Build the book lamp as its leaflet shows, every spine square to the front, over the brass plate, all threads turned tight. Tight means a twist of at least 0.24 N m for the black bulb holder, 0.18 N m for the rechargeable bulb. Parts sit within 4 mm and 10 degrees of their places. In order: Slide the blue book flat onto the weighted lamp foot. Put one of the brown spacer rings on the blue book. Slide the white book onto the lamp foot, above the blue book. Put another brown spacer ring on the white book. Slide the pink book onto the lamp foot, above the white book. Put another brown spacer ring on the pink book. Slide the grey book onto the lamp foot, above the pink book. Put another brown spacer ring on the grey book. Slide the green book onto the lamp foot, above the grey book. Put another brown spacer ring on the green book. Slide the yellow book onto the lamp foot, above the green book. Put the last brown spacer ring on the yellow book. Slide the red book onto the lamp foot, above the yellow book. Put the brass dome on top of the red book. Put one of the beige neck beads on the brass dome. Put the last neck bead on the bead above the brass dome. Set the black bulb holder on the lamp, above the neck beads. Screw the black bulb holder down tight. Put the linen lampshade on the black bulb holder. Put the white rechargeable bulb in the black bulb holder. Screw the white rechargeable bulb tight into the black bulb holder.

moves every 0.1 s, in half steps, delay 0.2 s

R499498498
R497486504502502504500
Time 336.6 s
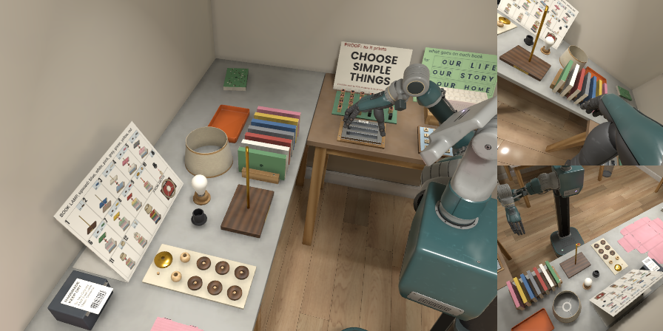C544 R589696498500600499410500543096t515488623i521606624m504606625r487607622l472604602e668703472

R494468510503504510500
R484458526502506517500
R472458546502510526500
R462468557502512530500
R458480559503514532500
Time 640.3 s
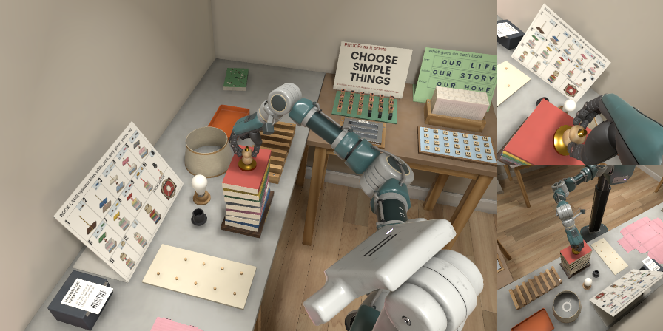C544 R494693467500600500404500528028t515524625i524566625m506568626r489542556l478542551e578668412

Rr500499503
Ri500506500r500498507l501498506
R504498498l501499503
Rr500500504l500500503
R501498497r500500502l500500502
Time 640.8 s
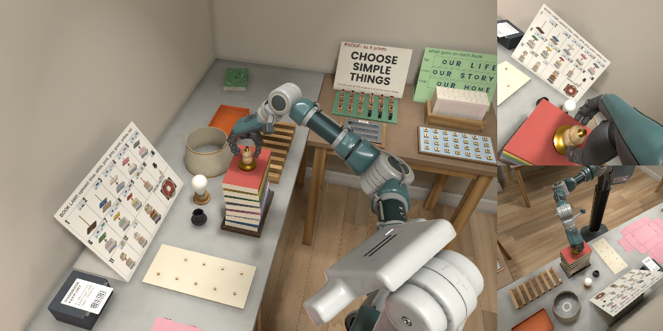C544 R494693467500600500404500528043t515517625i524576625m506576626r490540562l478540556e578668412

Rr500500502
Rr500500502
R501484497t500498500i500502500m500502500l501500501
R501460497
R501432493501498502500
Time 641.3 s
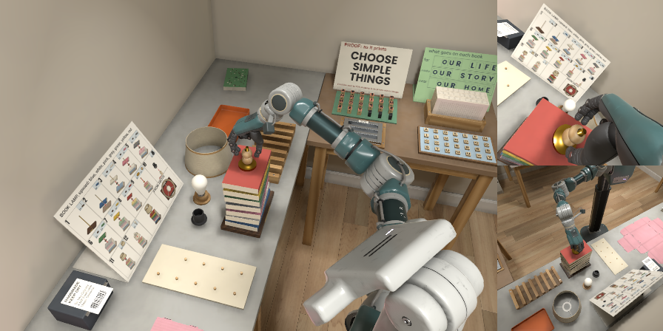C544 R494693467500600500404500528044t515517625i524576625m506576626r490540566l478540558e578667412

R497410486504496504500l500499501
R491416469505488506500
R483446444507478505500
R480482434506474504500
R485508440504476503500
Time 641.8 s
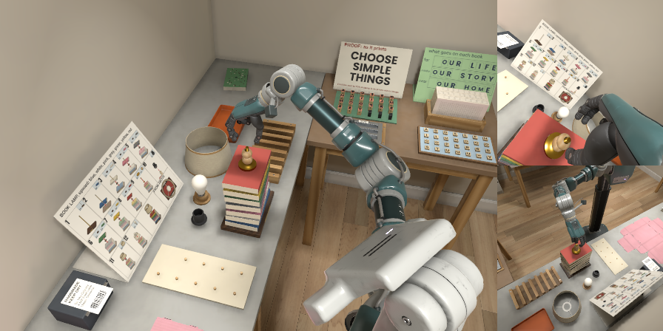C544 R493675463497600502403496522048t515515625i524578625m506578626r490540566l478539560e575664413

R493514459501484502500
hold
hold
hold
hold
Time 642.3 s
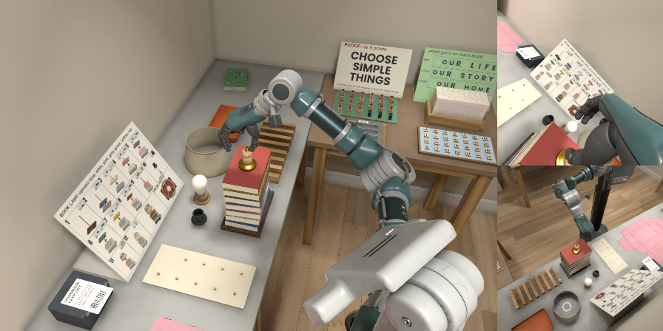C544 R490676453495600504400494508048t515515625i524578625m506578626r490540566l478539560e578665413

R500500496
R498498496
hold
hold
hold
hold
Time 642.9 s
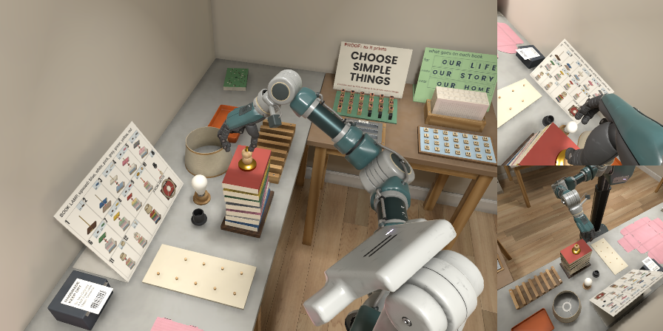C544 R489676453495600504400494508048t515515625i524578625m506578626r490540566l478539560e578665413

B499498502
B499495504
B498491508
B497488511
R501500497 B496484515
B495481518
B495477521
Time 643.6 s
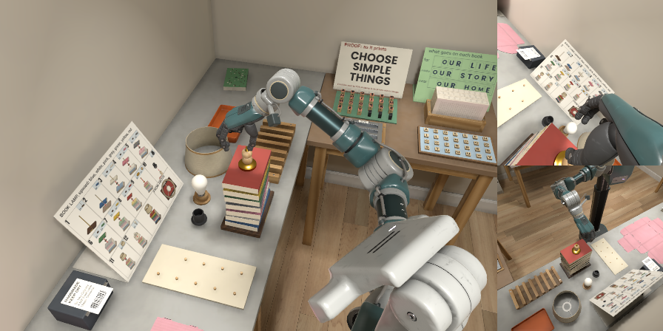C544 R488676455495600504400494505048t515515625i524578625m506578626r490540566l478539560e577665417

B494474524
B493471526
B492469529
B492466532
B492463535
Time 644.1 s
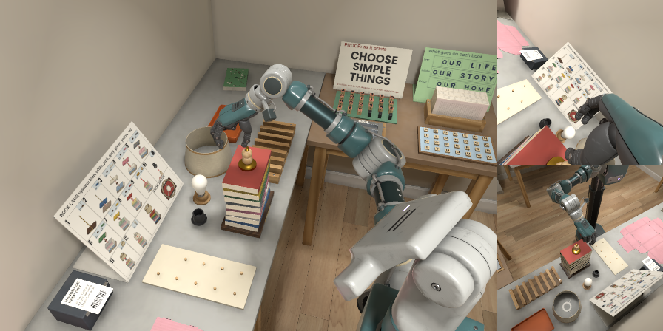C544 R483676459494600504400494497048t515515625i524578625m506578626r490540566l478539560e576665429

B491460537
B491458539
B490456541
B490454542
B489452544
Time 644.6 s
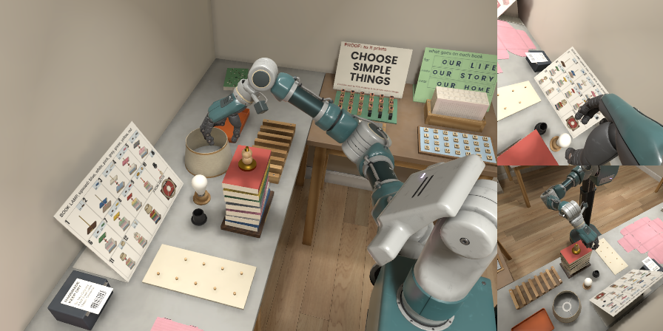C544 R475676463494600503401494484048t515515625i524578625m506578626r490540566l478539560e570665447

B489451545
B489450547
B489449547
B489448548
B489448549
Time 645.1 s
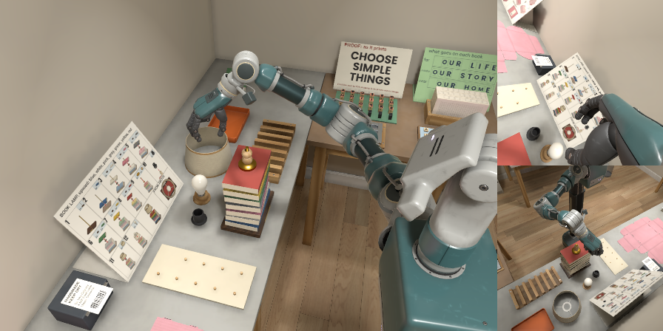C544 R465676468493600502405494468048t515515625i524578625m506578626r490540566l478539560e561665468

B489447549
B489447549
B489448548
B489449548
B489449547
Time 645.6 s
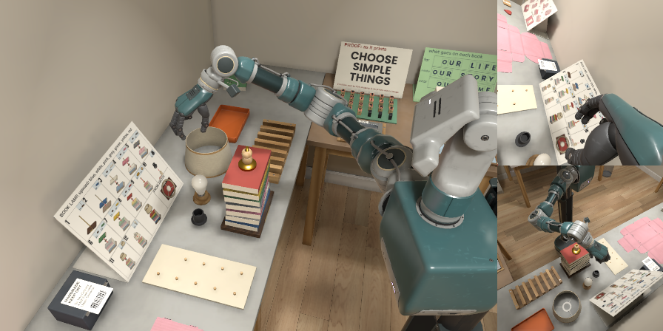C544 R453676471493600501413494452048t515515625i524578625m506578626r490540566l478539560e547665488

B489450546
B489451545
B490453544
B490455542
B490457540
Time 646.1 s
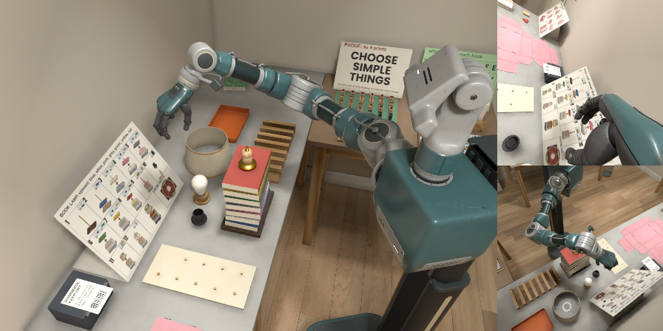C544 R441676472493600499422494438048t515515625i524578625m506578626r490540566l478539560e531665504

B491459538
B491461536
B492463534
B492466531
B493469529
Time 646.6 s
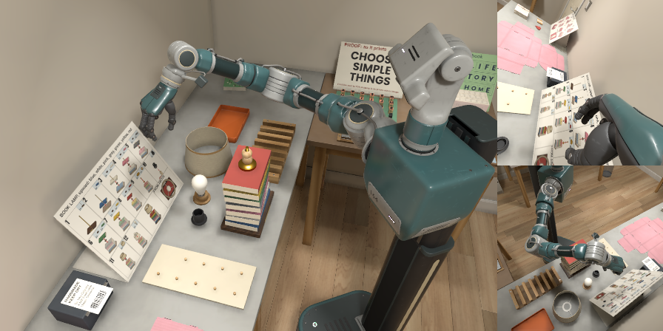C544 R431676471493600498432494427048t515515625i524578625m506578626r490540566l478539560e516665516

B493473526
B494476523
B495479519
B496482516
B496486514
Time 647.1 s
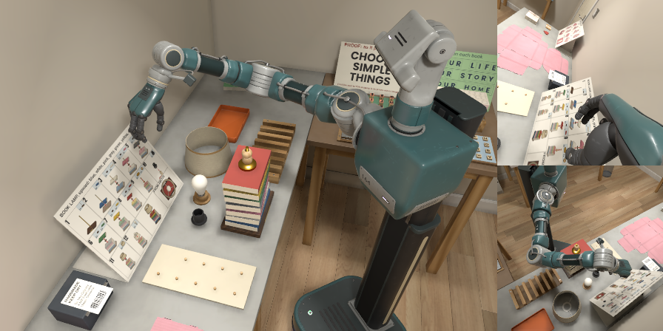C544 R424676470494600498439494421048t515515625i524578625m506578626r490540566l478539560e506665522

B497489511
B498493507
B499496503
hold
hold
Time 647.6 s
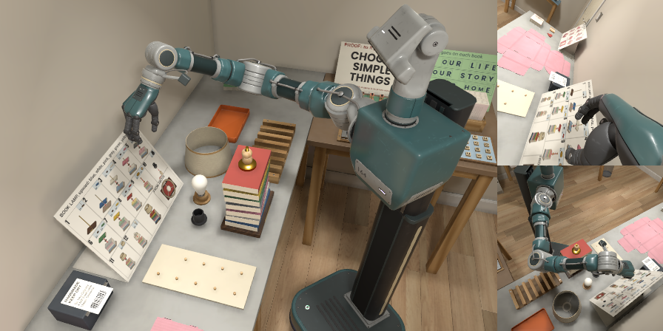C544 R421676469494600498442494419048t515515625i524578625m506578626r490540566l478539560e502665524

R505500497500498500500
R517512489500492500500
R533528477501484502500
R549550468503474501500
R560566463503468501500
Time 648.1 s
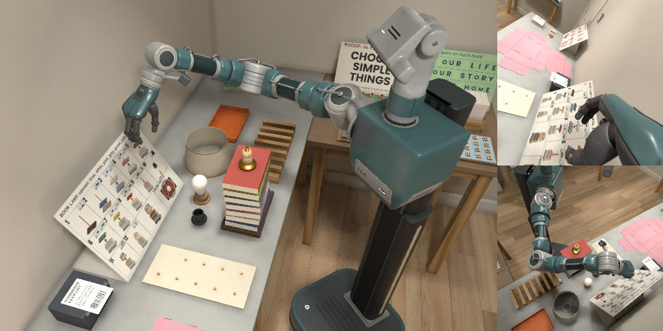C544 R423678468494600497445494417048t515515625i524578625m506578626r490540566l478539560e503666526

R562578467502464499500
R562582471501464497500
R558586477501464497500
R556588483503464496500
R554590486503464496500
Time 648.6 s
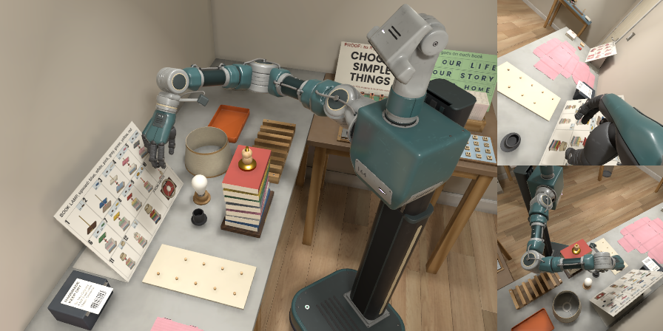C544 R438697460495600498472496404048t515515625i524578625m506578626r490540566l478539560e510668531

R550592488503464496500
R541590493503464496500
R534584496503464496500
R524572499503468496500
R517558498503474496500
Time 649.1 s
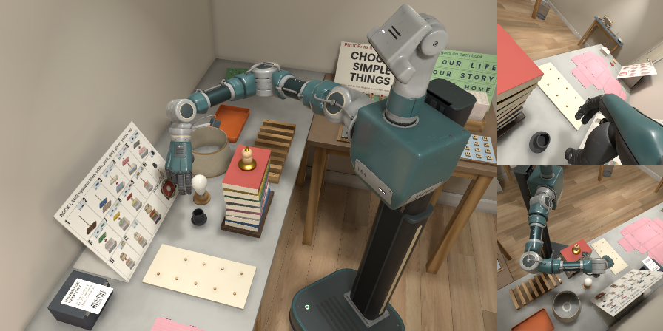C544 R450720457498600499504499400048t515515625i524578625m506578626r490540566l478539560e511674530

R508538498501480497500
R506524499499486498500e492512488
R504512500
hold
hold
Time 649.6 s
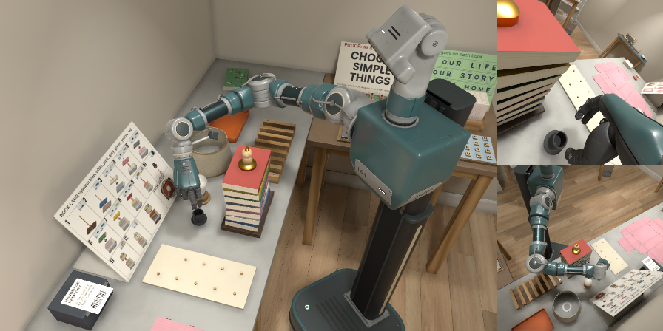C544 R453733457500600499524499403048t515515625i524578625m506578626r490540566l478539560e509679527

hold
R502520499
R504544500
R505554502
R503548501
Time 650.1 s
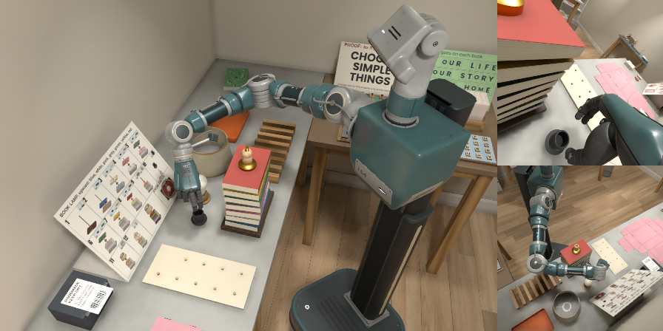C544 R453737457501600499524499403048t515515625i524578625m506578626r490540566l478539560e509681527

R504542500
R504536498
R502530499
R502526499
R502516499
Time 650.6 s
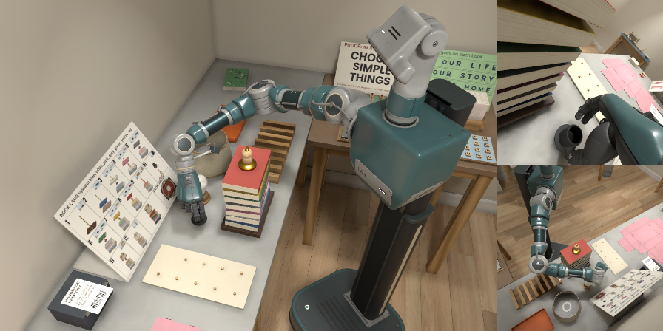C544 R453748457501600499524499403048t515515625i524578625m506578626r490540566l478539560e510685525

hold
hold
R504498500
hold
Rt500504499i500497500m500497499
R502500499t500506499i500495500m500494499
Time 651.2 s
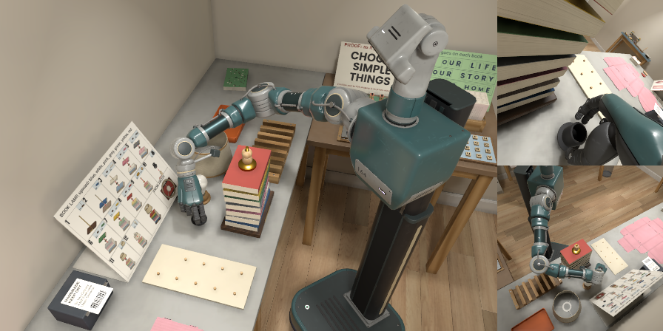C544 R453751457500600500524499403048t515515625i524578625m506578626r490540566l478539560e510686525

Rt500505500i500495500m500495500
Rt500504500i500495500m500496500
Rt500503500i500495500m500496500
Rt500504500i500495500m500495500
Rt500499500i500495500m500501500
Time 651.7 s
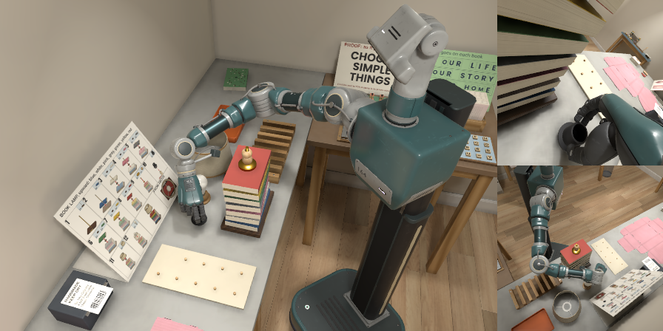C544 R453751457500600500524499403035t515521624i524571625m506572625r490540566l478539560e510686524

Rt500501500i500499500m500499500
Rt501512498i499496499m500495499r500500499l501500499
Rt502522495i499492498m499490497r500500497l501500497
Rt501518496i499493498m500492497
R502500499t501519495i499491498m500491497r500500497l501500497
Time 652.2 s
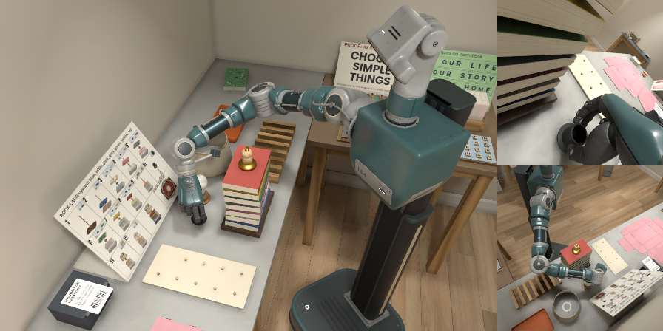C544 R453751457500600500524499403031t515523624i524568625m506570625r490540565l479539559e510686524

Rr500500497l501501497
hold
Rt501518495i498491497r500500497l500500498
Rl500500498
Rr500501497l500500498
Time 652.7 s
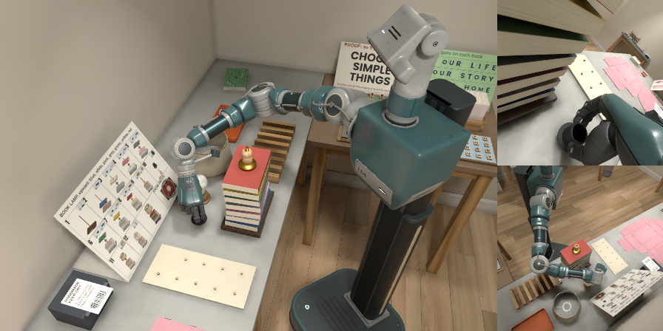C544 R453751457500600499524499403030t515524624i524568625m506570625r490540560l479540554e510686524

hold
R504488498i499491498r500501498l500501499
R504474498
R502452499
R504436494r500501499l500501499
R505422470500502500500
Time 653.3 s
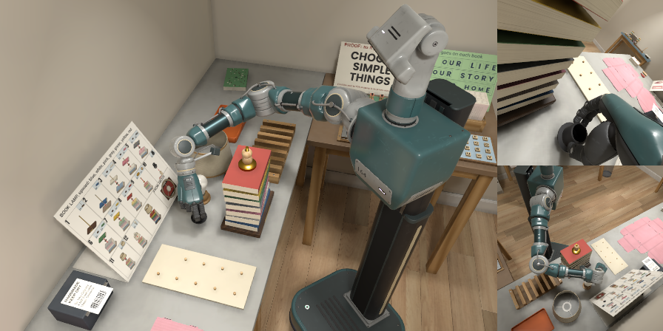C544 R453748457500600500524500403030t515524624i524568625m506570625r490541557l478541552e510685525

R505414444502504499500
R508412427r500501499
R512414422500504500500e469496471
R516414425e469492471
R518410428
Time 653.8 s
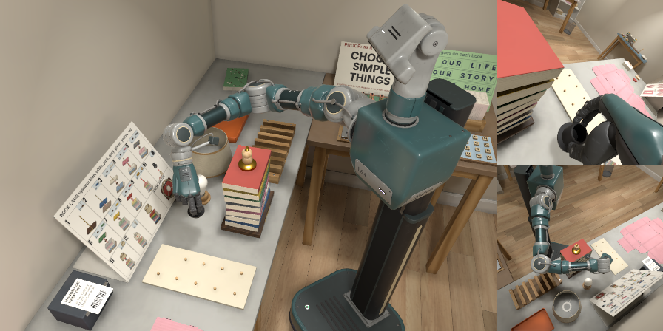C544 R454727445501600500522500402030t515524624i524568625m506570625r490542556l478542551e506682523

R519408430500502500500
R518406433500504500500
R519406435
R521404436498504501500
R523404439
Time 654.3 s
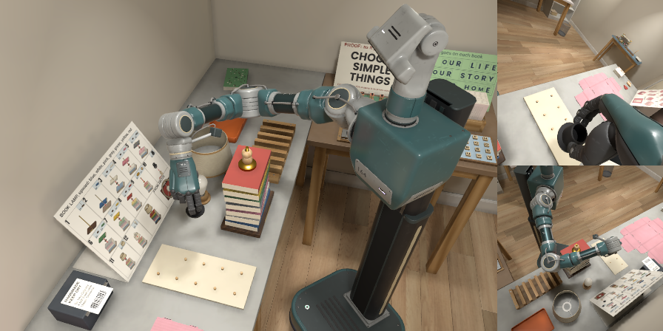C544 R458703427501600500519500402030t515524624i524568625m506570625r490543556l478542551e497680513

R522404442500504500500
R523406444
R523410448500504500500
R520428456500506500500
R517448467500506500500
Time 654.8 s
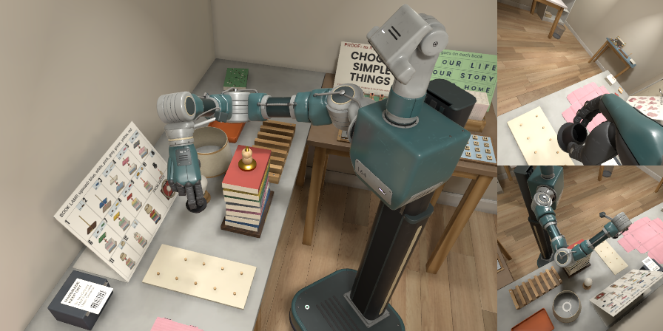C544 R463679412501600500516500401030t515524624i524568625m506570625r490543556l478542551e487674498

R511474481
hold
hold
hold
B499499499
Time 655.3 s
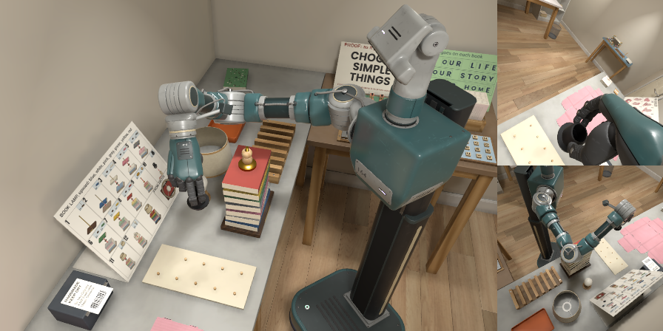C544 R465670406501600500513500401030t515524624i524568625m506570625r490543556l478542551e483670490

B493496493
B480490481
B466483468
B454477457
B448474450
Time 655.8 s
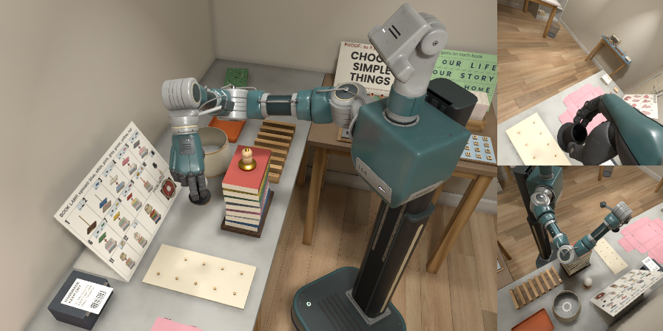C544 R468670418501600501509500400030t515524624i524568625m506570625r490543556l478542551e491670502

B446474449
B451476453
B459481462
B472486472
B486493486
